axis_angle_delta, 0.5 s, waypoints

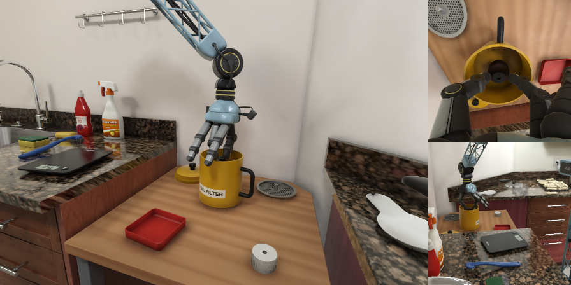R 550 -565 158, -3 2 -100, -83 55 4, 35, tips 0 -30 176, 30 124 157, 0 28 178, -30 124 157. Camera -112 -523 368, 97 -2 -25, -2 -100 3

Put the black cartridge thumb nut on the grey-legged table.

position: 0.1 0.0 -0.1; rotation: 0.01 0.01 -1.00 16.2; gripper: 3.5; thumb: 0.0 0.0 0.0; index: 0.0 -0.1 0.1; middle: 0.0 0.1 0.0; ring: 0.0 0.0 0.0
